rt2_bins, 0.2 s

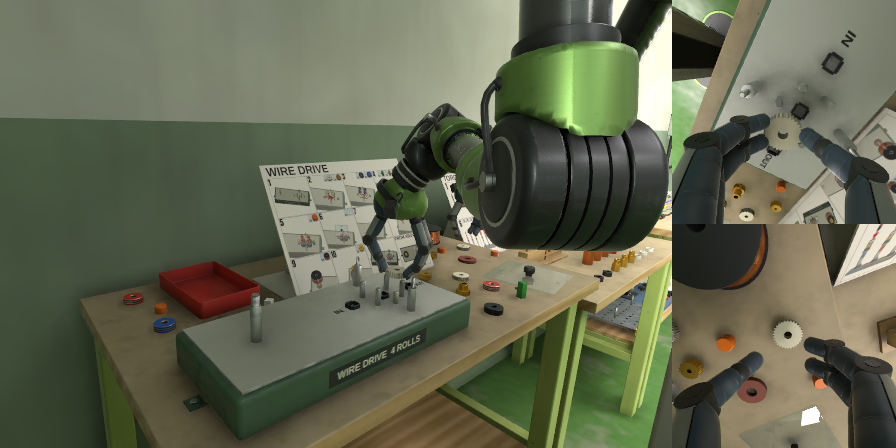R 531 -423 60, 0 0 -100, -26 -97 0, 41, tips 0 -30 146, 12 28 146, -12 28 146. L 325 99 118, -1 0 -100, 90 44 -1, 29, tips 0 24 145, 12 -22 146, -12 -22 147. Base. Camera -136 620 360, 75 -62 -24, -63 -77 3

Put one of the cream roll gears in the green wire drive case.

0 128 128 128 128 128 128 172 128 128 128 128 128 128 128 128 128 127 127 127 128 128 126 226 128 128 128 128 128 128 128 128 128 128 128 128
